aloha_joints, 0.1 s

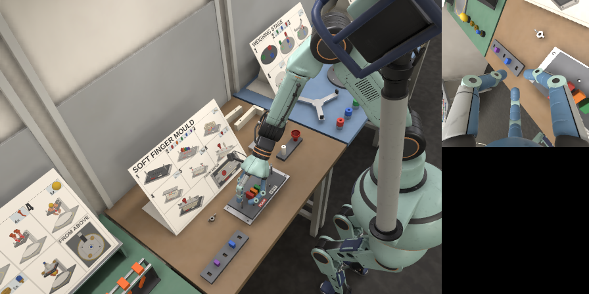R joints -27 22 129 -88 -35 -151, 302 345 126, -1 69 -72, 0 -72 -69, 35, tips 0 -25 147, 22 12 147, -22 12 147. Torso joints 235. Base. Camera -185 866 1146, 50 -47 -73, -77 -63 -12
[-0.470, 0.392, 2.252, -1.531, -0.604, -2.627, 0.24, 0.000, -0.025, 0.147, 0.022, 0.012, 0.147, -0.022, 0.012, 0.147, 0.235, 0.000, 0.000, 0.000]

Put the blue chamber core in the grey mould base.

[-0.600, 0.421, 2.202, -1.451, -0.533, -2.591, 0.24, 0.000, -0.026, 0.147, 0.022, 0.012, 0.147, -0.022, 0.012, 0.147, 0.235, 0.000, 0.000, 0.000]
